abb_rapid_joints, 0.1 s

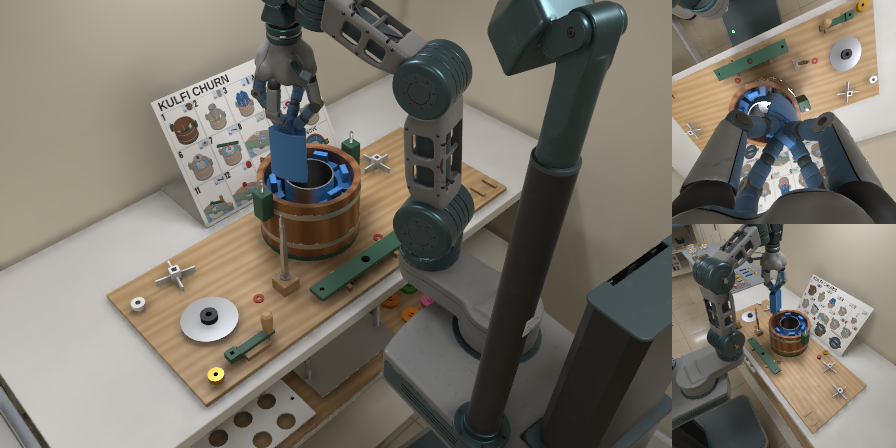R joints -8 -14 -1 79 0 102 -8, 509 133 351, 0 0 -100, 86 50 0, 26, tips 0 -21 157, 14 0 154, 0 24 157, -14 0 154. Torso joints 582. Base. Camera -372 686 1039, 59 -44 -68, -60 -80 0
MoveAbsJ [-7.6,-13.8,-0.9,78.6,-0.4,102.0,-8.5], vmax, fine, tool0;
g_MoveTo 25.6;
Set_thumb [0.0,-20.7,156.7];
Set_index [13.8,0.0,153.8];
Set_middle [0.0,23.9,157.5];
Set_ring [-13.7,0.0,154.3];
Set_torso [582.4];
Set_base [0.0,0.0,0.0];

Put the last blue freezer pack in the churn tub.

MoveAbsJ [-5.1,-15.3,-3.2,86.8,-1.5,96.3,-13.7], vmax, fine, tool0;
g_MoveTo 10.7;
Set_thumb [0.0,-2.9,147.3];
Set_index [-2.2,0.0,144.0];
Set_middle [0.0,-3.4,142.0];
Set_ring [4.4,0.0,143.1];
Set_base [0.1,0.0,0.0];
